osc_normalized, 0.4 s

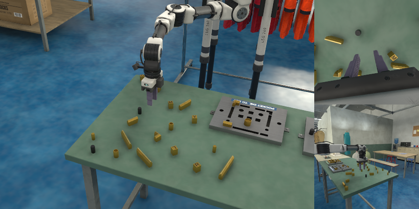R 855 -242 81, 0 0 -100, -99 10 0, 37. Base. Camera 2035 154 927, -78 -25 -57, -31 95 1

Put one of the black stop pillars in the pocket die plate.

[0.033, -0.298, -0.133, 0.009, 0.003, -0.014, 0.33, 0.000, 0.000, 0.000]
